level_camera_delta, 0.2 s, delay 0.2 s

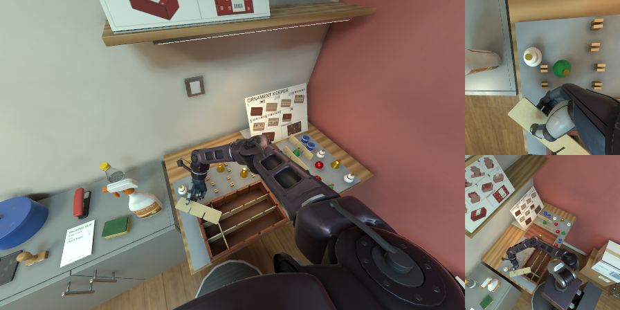R -178 620 261, -32 35 -88, 12 94 33, 24, tips 13 21 104, 20 58 105, 5 58 105, -8 34 56, -18 33 51. Base. Head -20 50. Camera 705, 0 77 64, 100 0 0

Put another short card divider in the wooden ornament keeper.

R500500500500500500490t500505500i500495500m500494500r500500500l500500500 B500500500
